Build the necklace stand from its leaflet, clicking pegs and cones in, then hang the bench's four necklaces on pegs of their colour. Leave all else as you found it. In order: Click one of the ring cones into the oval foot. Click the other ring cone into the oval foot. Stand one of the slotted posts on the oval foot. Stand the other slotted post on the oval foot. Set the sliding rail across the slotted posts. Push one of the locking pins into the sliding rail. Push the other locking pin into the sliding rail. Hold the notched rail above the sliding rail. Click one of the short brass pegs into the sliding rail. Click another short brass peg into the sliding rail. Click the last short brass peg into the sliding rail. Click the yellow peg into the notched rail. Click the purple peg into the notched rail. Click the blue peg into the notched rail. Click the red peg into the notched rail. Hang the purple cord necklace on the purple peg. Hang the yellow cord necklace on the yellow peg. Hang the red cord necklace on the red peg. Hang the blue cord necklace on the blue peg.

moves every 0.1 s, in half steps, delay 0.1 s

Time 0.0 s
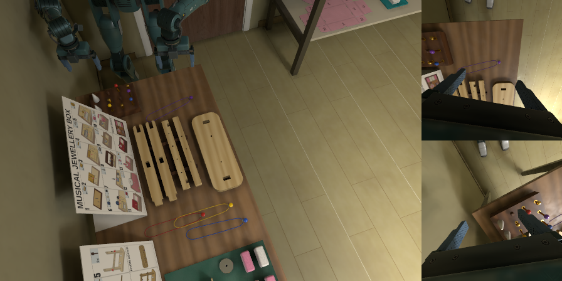C564 R366741444500600500600500505110e327713502 L461725436499600500600501505110e495683502

hold
L500500500500486500500
L500500500500462500500
L500500500500442500500
L500500500500426500500
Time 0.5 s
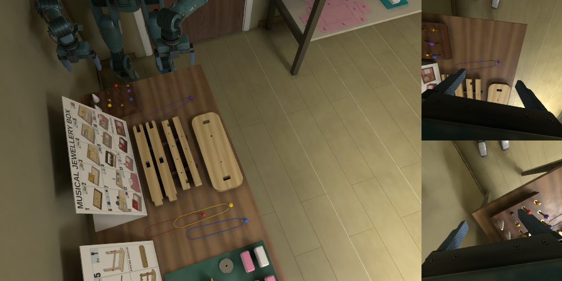C564 R366741444500600500600500505110e327713502 L461725436500600500595500530110e494684502

L498500501500420500500
L500500500500418500500
L500500500500424500500
L500500500500434500500
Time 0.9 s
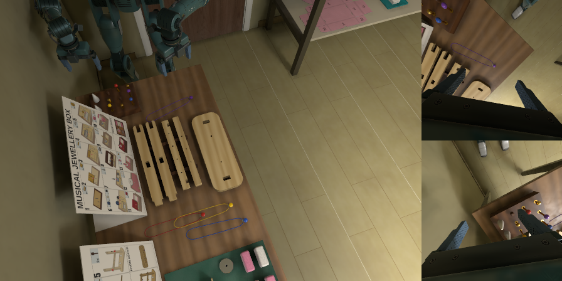C564 R366741444500600500600500505110e327713502 L461725436499600500567500574110e492687502

L500502500500456500500
hold
L500500500
hold
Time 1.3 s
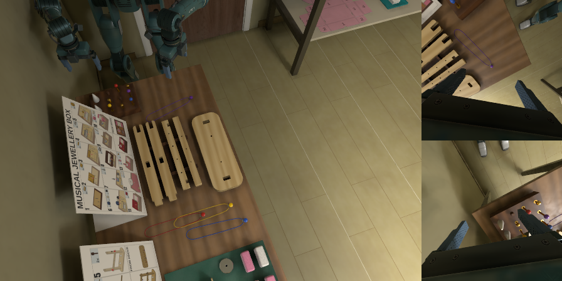C564 R366741444500600500600500505110e327713502 L461725436499600500546500589110e491689502

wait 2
B499502499
B499505497
B499508495
B498510494
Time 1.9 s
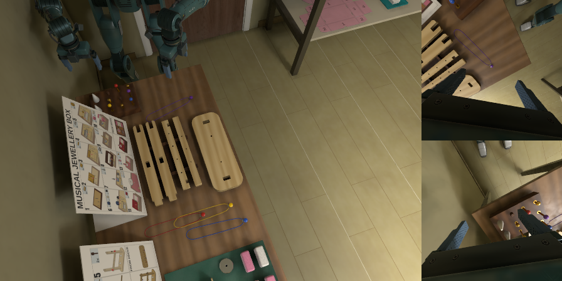C564 R367741445500600500600500505110e327713503 L462725436499600500547500589110e491689502

B497512493
B497514491
B497517490
B496519489
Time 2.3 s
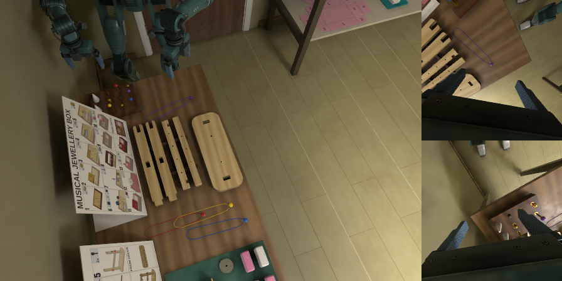C564 R369741447500600500600500502110e331713506 L464725435500600500549500587110e495689501

B496521488
B495523486
B495525485
B495527484
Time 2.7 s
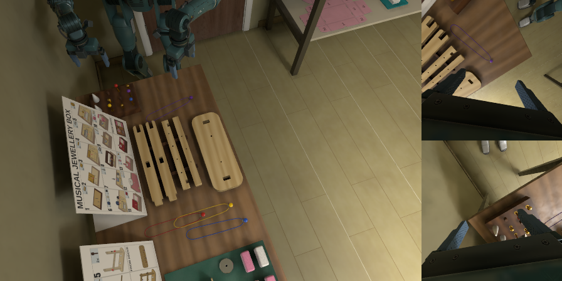C564 R375741451500600500600500498110e340713512 L469725435500600500553500585110e504689499

B494528483
B494530482
B494532481
B494533480
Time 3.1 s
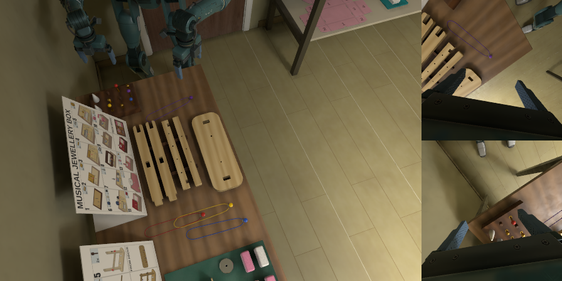C564 R381741454500600500600500493110e348713516 L474725434500600500557500583110e511689497

B493534479
B493536478
B493537478
B493537478
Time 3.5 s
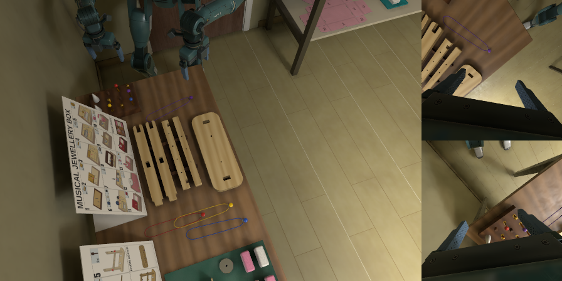C564 R389741459500600500599500487110e360713522 L481725432500600500562500579110e521689493

B492538477
B492539476
B492540476
B493540476
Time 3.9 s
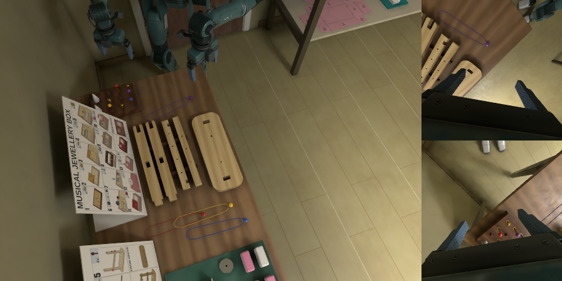C564 R399741463500600500598500480110e374713528 L488725430500600500567500574110e532689488

B493540476
B492540476
B492540476
B492540476
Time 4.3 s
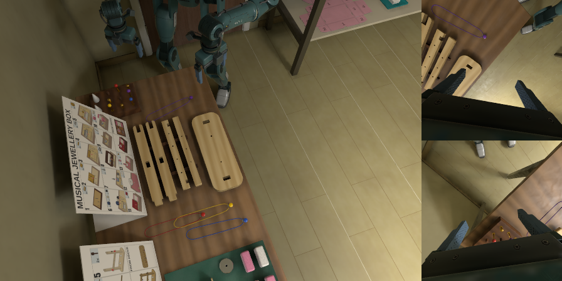C564 R409741466500600500596500473110e389713534 L496725427500600500572500569110e544689482

B492539476
B492539476
B493539477
B493538478
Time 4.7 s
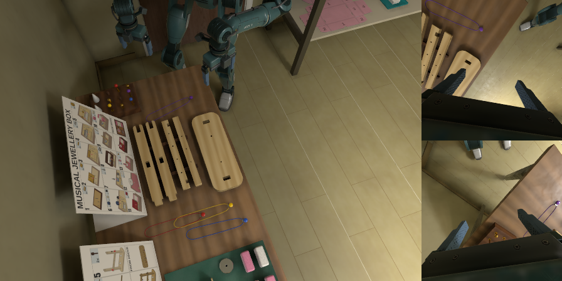C564 R419741470500600500594500466110e404713538 L503725424500600500577500563110e555689475

B493536478
B493535479
B493534480
B494533480
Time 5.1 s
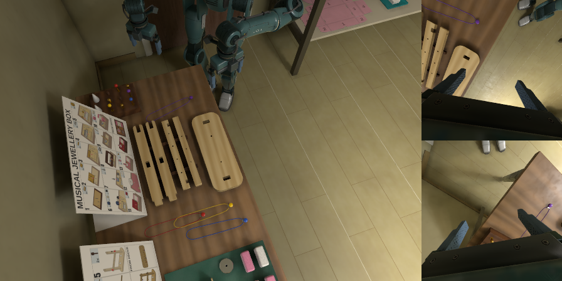C564 R428741471500600500591500460110e418713541 L509725421500600500581500558110e565689467

B494532481
B494530482
B494528483
B495526484
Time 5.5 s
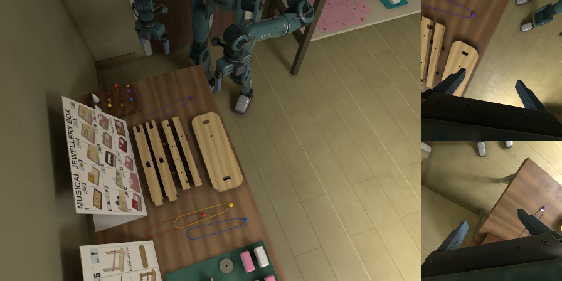C564 R437741472500600500589500454110e431713542 L514725417499600500585500553110e573689461

B495524485
B495522487
B496520488
B497518489
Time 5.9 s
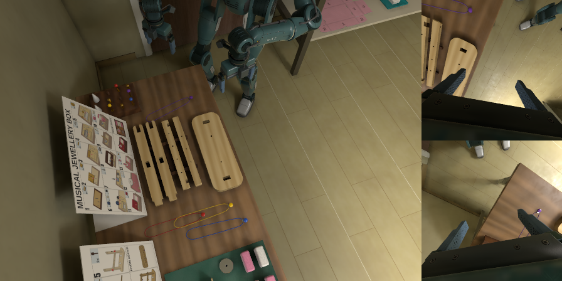C564 R444741473500600500587500450110e442713543 L519725414499600500587500549110e580689454

B497516490
B497514492
B497512493
B498509494
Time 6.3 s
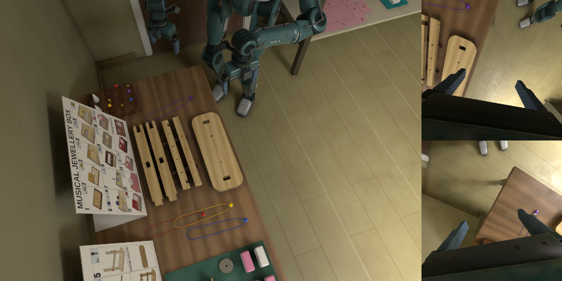C564 R447741473500600500585500448110e448713544 L521725412499600500588500547110e583689451

B499507496
B499504498
hold
B500501499
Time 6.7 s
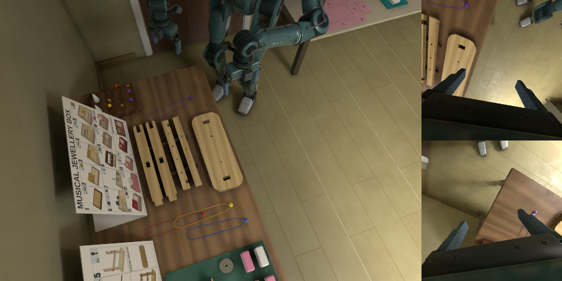C564 R449741473500600500585500447110e450713544 L522725412499600500589500546110e584689450

B502504498
B503507496
B505509495
B506512494
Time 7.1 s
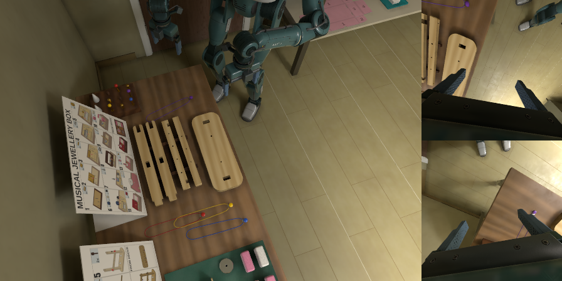C564 R449741472500600500584500446110e451713542 L522725410499600500589500545110e584689447

B507515492
B509518491
B510520490
B511522488
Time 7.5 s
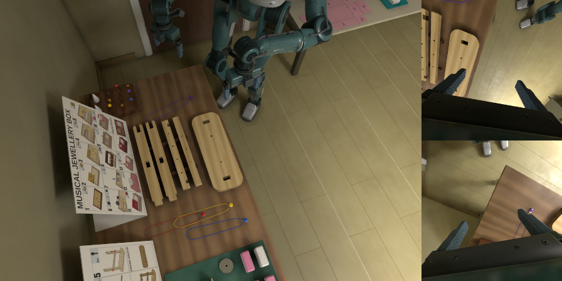C564 R451741468500600500583500444110e454713539 L522725404500600500590500543110e585689441

B512524487
B514526486
B515529485
B516531484
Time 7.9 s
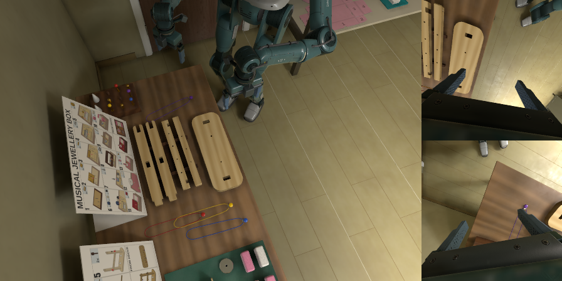C564 R454741461500600500581500441110e459713532 L522725394500600500592500540110e587689429

B516532483
B517533482
B518535481
B519536481
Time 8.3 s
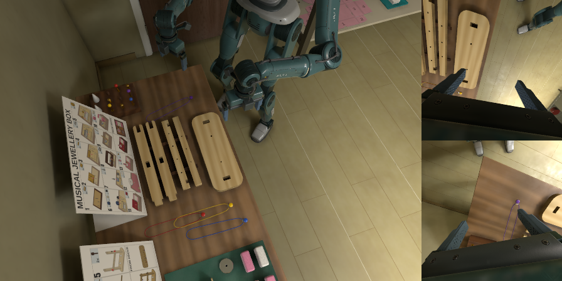C564 R457741451500600500578500437110e466713522 L521725381500600500594500535110e588689413

B519537480
B520538480
B520539479
B520539479
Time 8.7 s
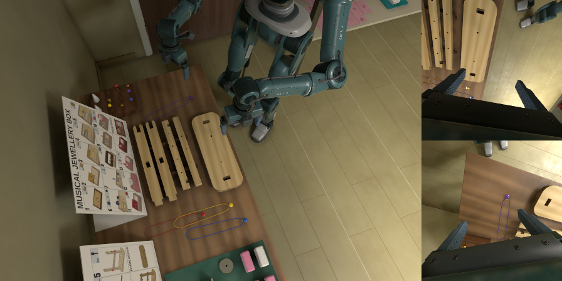C564 R460741440500600500574500432110e473713511 L520725366500600500596500529110e589689394

B520539479
B520539480
B520539479
B520538479
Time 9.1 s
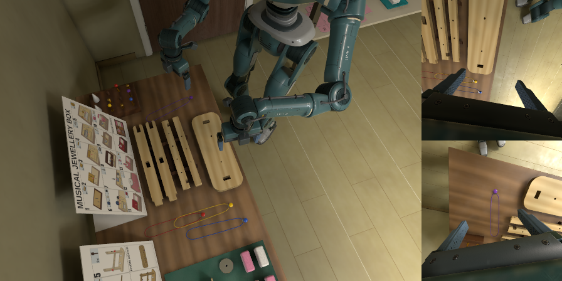C564 R462741429500600500569500428110e480713498 L518725351500600500597500523110e588689374

B520538480
B519537481
B518536481
B518534481
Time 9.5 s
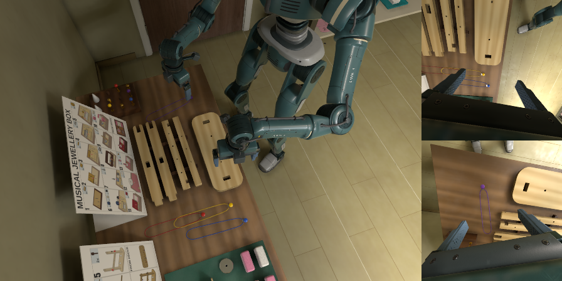C564 R464741416500600500564500423110e487713482 L514725334500600501599500516110e585689351

B517533482
B516532483
B515530484
B515528485
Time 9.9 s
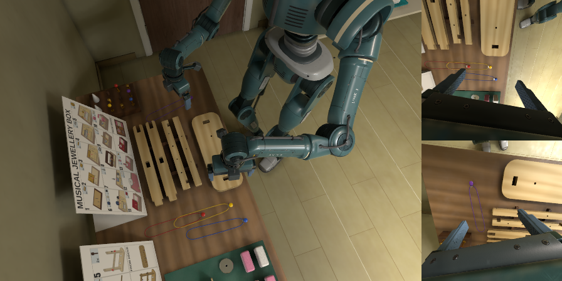C564 R465741406500600500560500420110e491713471 L510725322500600501599500511110e582689335

B514526486
B512524487
B511522489
B509519490
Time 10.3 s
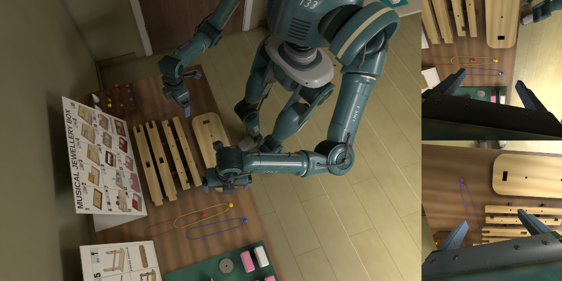C564 R465741399500600500557500418110e494713464 L507726314500600501600500507110e580689325

B508516491
B507514493
B506511494
B504509495
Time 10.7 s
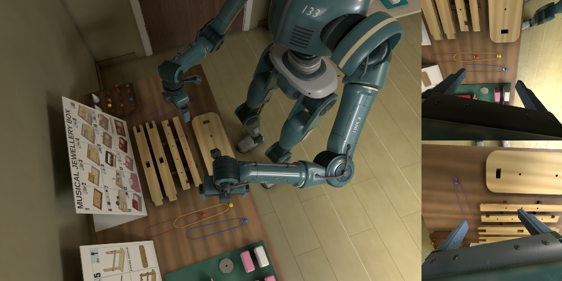C564 R465741394500600500555500416110e496713458 L505725308500600501600500505110e578689316

B503506497
hold
hold
hold
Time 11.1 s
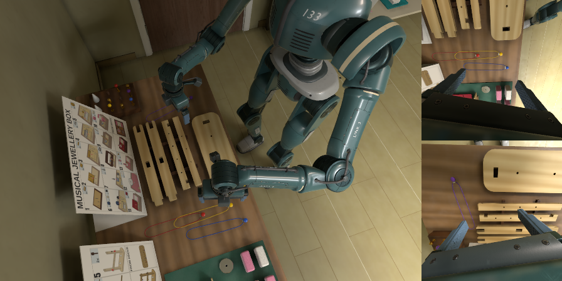C564 R465741393500600500554500416110e496713456 L505725306500600501600500504110e577689314

hold
hold
hold
R496496500499500503500
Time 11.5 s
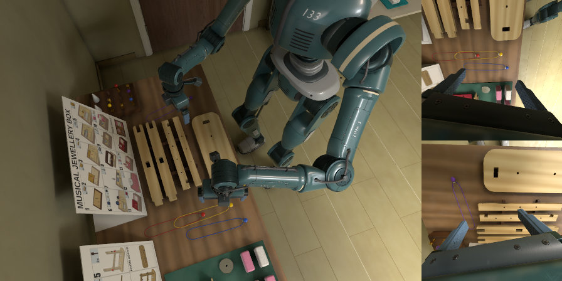C564 R465741393500600500554500416110e496713456 L505725306500600501600500504110e577689314

R486484497497498508500e481490507
R474470493494498513500e463478515
R462458491494496517500e450468520
R456448492491494521500e440456528
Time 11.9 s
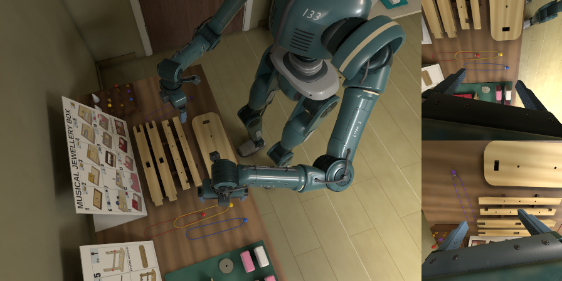C564 R461736392493600497555502417110e492711458 L505725306500600500600500504110e577689314

R454440497490494523500e431444538
R453438506492496524500e427432548
R455440518494496522500e429420554
R461442531494498517500e435410564
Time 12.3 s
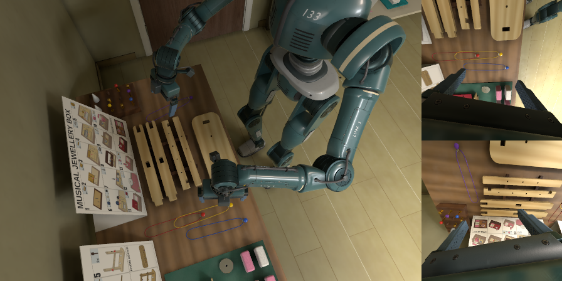C564 R451723392475596490558507419110e478699466 L505726306500600501600500504110e577689314

R466450546496502512500e444404571
R472460559498508507500e457404577
R478470569498512501500e471406580
R485478577497516497500e485412581
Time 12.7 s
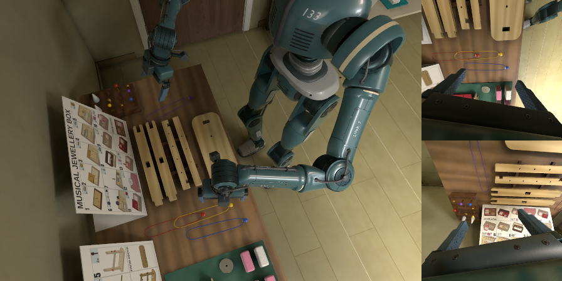C564 R444713403467594489554510417110e465679481 L505725306500600501600500504110e577688314

R492484578497520493500e497422579
R500488575496522491500e507434572
R503492568496522489500e514448561
R508496557496520489500e515462550
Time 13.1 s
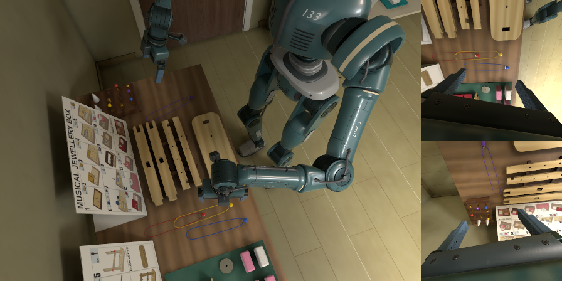C564 R442710420470595491542505409110e464662498 L505725306500600501600500504110e577689314

R509498544496516491500e514470542
R505498530497510493500e511478528
R503498514
R501500504502502499500
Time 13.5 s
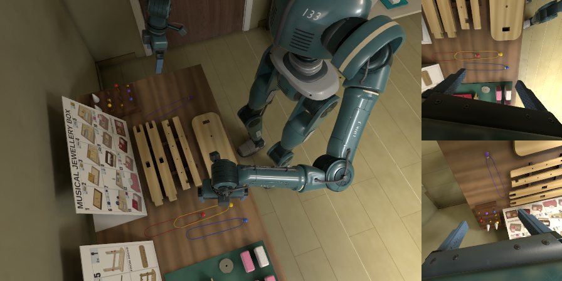C564 R444710429475597491532500405110e468654508 L505725306500600500600500504110e577688314

hold
R497500499500500500500
hold
R500502500 L500502500
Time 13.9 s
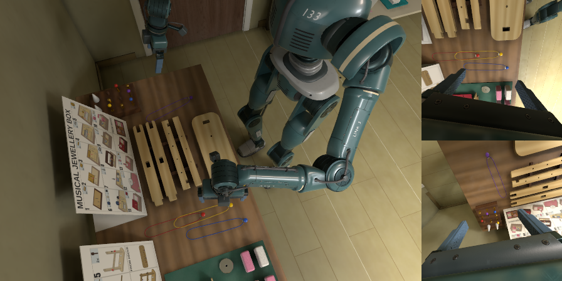C564 R444710429475597492532500405110e467654508 L505725306500600500600500504110e577688314

R502510499e500512500 L500510500e500512500
R502524499e500526500 L500524500e500526500
R500538500e500538500 L500538500e500538500
R498548501e500544500 L500548500e501544502
